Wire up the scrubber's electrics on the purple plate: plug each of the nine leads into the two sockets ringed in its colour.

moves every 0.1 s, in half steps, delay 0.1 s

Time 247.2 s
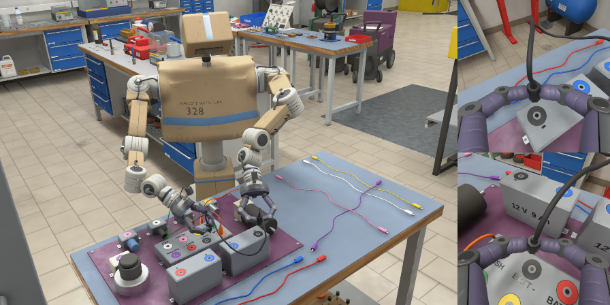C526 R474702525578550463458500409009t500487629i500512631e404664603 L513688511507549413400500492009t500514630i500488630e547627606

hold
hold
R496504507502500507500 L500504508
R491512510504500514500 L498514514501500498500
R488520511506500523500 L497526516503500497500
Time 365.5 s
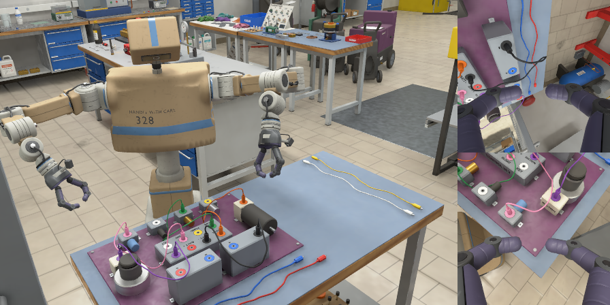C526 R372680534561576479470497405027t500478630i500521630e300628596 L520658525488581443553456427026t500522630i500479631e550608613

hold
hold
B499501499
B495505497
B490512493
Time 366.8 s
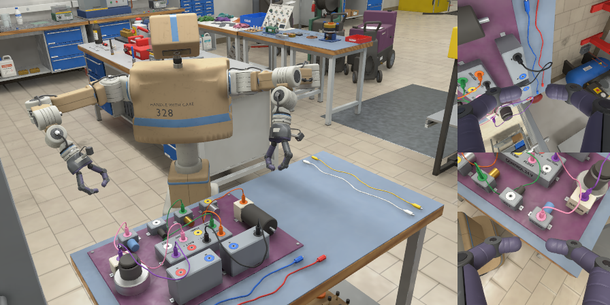C526 R382680559559576473461497408027t500478630i500521630e317629628 L529657536483581444546456423026t500522630i500479631e568607622

B459553469
B458555469
B457555469
B458553470
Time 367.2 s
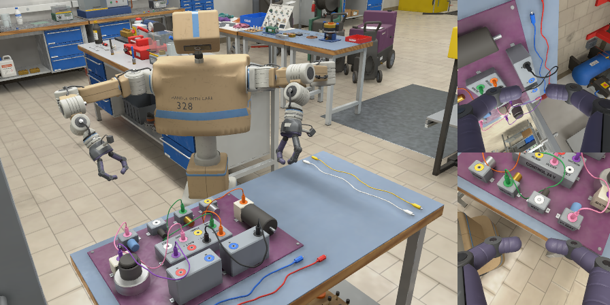C526 R394680581557576468454497411027t500478630i500521630e335629655 L538657546478581446539456419026t500522630i500479631e584607628

B459551471
B461550472
B464546474
B467542476
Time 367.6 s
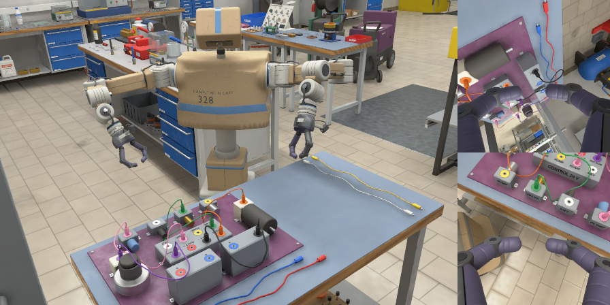C526 R408680602554576463446497416027t500478630i500521630e355629681 L549657555474581448532456416026t500522630i500479631e601607633

R499498502 B470537479
B474532481
B479527485
B483521488
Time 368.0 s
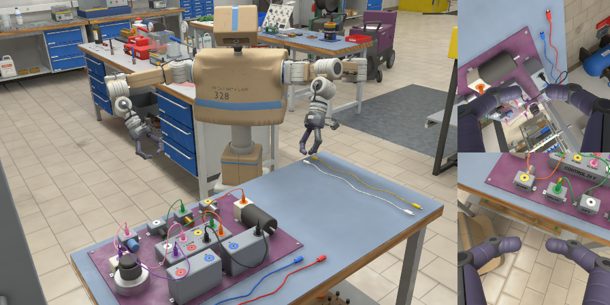C526 R420680617551576460441497419027t500478630i500521630e372629698 L557658561470581449527456414026t500522630i500479631e613608635

B488514492
B494507496
hold
hold
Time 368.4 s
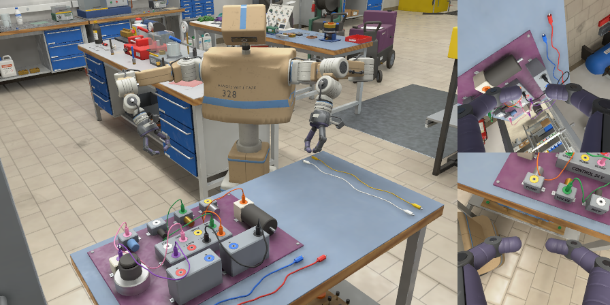C526 R425680623550576459439497421027t500478630i500521630e379629705 L561658563469581450525456414026t500522630i500479631e619608636

hold
hold
L505498504
R500496506 L514506502503494503500
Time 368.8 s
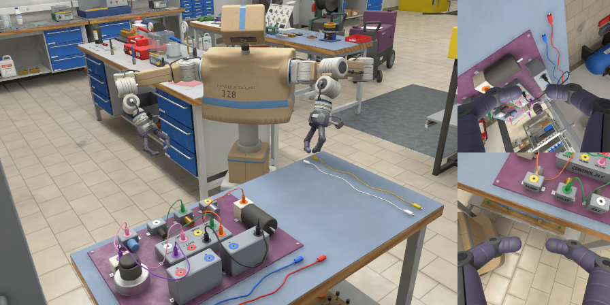C526 R425680623550576459439497421027t500478630i500521630e379629705 L560658563469581450525456414026t500522630i500479631e619608636

R497496510 L528516498507484506500
R495494517501498498500 L554532495510470509500
R493492525501496498500 L577546493513458512500
R493492529501496496500 L592558493514450515500
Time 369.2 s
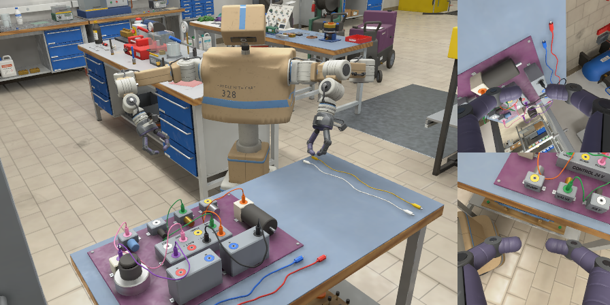C526 R424680624551576459440498420027t500478630i500521630e378628707 L566661562471582450536461415026t500522630i500479631e621610637

R493492529 L595558495514448515500
R493492529501498496500 L597556497513446512500
R492492529 L596554499513444512500
R491492531501496498500 L598554501511442512500
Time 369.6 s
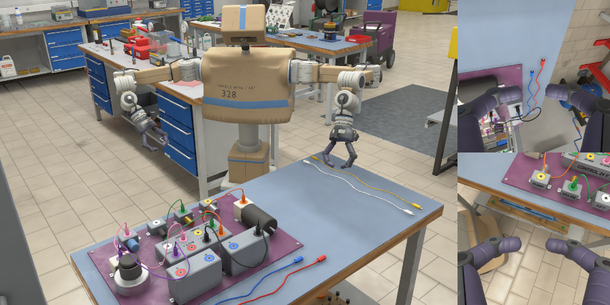C526 R422679630553575461441499419027t500478630i500521630e376628712 L585674561481585450567474431026t500522630i500479631e628616640

R491492531501496498500 L599554504509442513500
R491492531501498496500 L600554508507442510500
R492492529501498496500 L599552510505444510500
R492492529 L599550512504444507500
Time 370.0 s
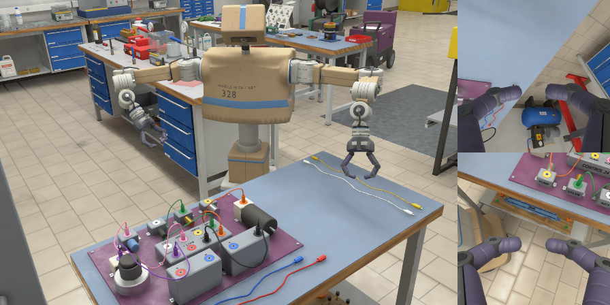C526 R421677636555574462443501418027t500478630i500521630e375628717 L606685561494587451592486463026t500522630i500479631e633621644

R493492531501498498500 L601552517504442507500e513516512
R493492531501498496500 L599552519500442506500e511516512
R491494531 L596552520498442506500e511514512
R491494531501498496500 L596552522496442505500e506522508
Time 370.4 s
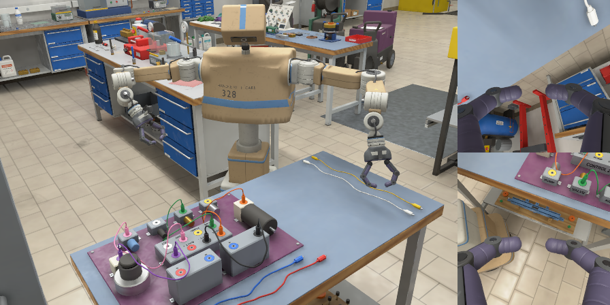C526 R419676641557573463443502418027t500478630i500521630e374627722 L627696564508588454600492501026t500522630i500479631e636625647

R492492529 L593548523494442507500e506524508
R494492527501498498500 L586550525492442506500e506520508
R495492526501498498500 L572548523491450504500e503518505
R494494519 L551540519493466502500e499520502
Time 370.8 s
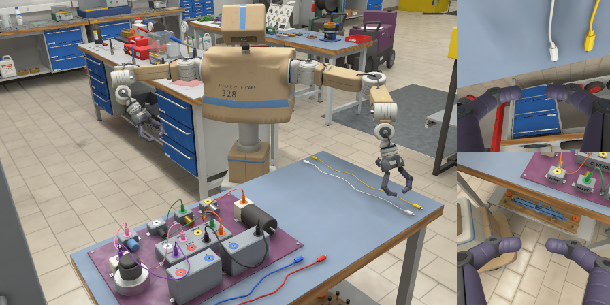C526 R417675647558573464444503417027t500478630i500521630e373627728 L646708568522588457591497541026t500522630i500479631e638629650

R496494513 L528530512496480501500
L510516507498492501500
hold
L499496502
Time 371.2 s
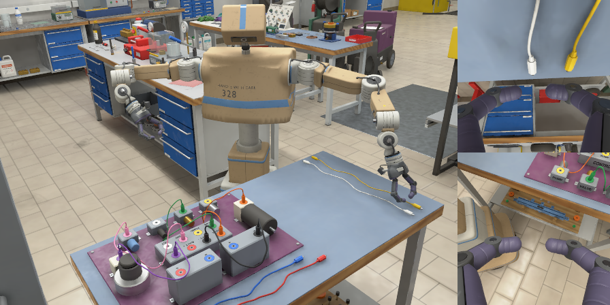C526 R417675649559572464445504417027t500478630i500521630e373626730 L653715571528587459583500556026t500522630i500479631e638632650

hold
hold
L501506496
L503516490
L503530488501500498500
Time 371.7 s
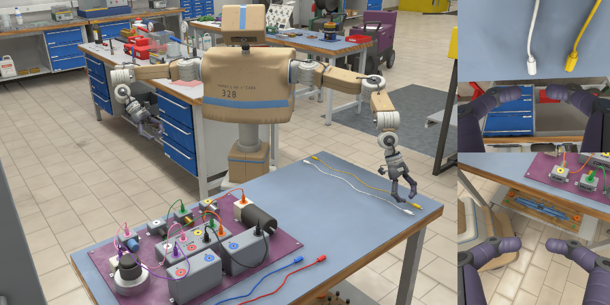C526 R417675649559572464445504417027t500478630i500521630e373626730 L654715570528587458583500556026t500522630i500479631e638632650

L505540489
L504542493500498500500
L501538496
L500524500
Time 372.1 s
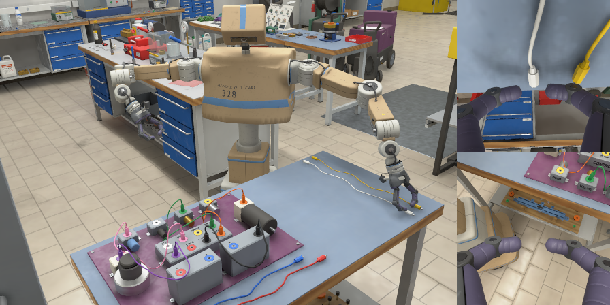C526 R417675649559572464445504417027t500478630i500521630e373626730 L655723568529587459582500557026t500522630i500479631e633637646

L499514502
hold
L499500502
hold
